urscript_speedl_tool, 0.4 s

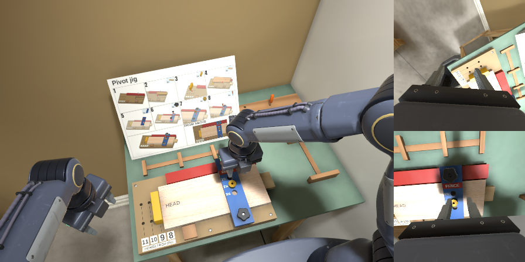R 92 700 339, 1 100 0, 97 -1 24, 36. L -267 633 191, 0 100 0, 38 0 92, 73. Base. Camera 1673, -3 82 57, 100 4 0

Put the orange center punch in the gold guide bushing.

speedl(in_tool([0.175, 0.149, -0.008, 0.00, 0.00, 0.00]), a=5) # right
rq_move(172) # right
speedl(in_tool([0.000, 0.001, 0.000, 0.00, 0.00, 0.00]), a=5) # left
rq_move(86) # left
set_base([0.000, 0.000, 0.000])
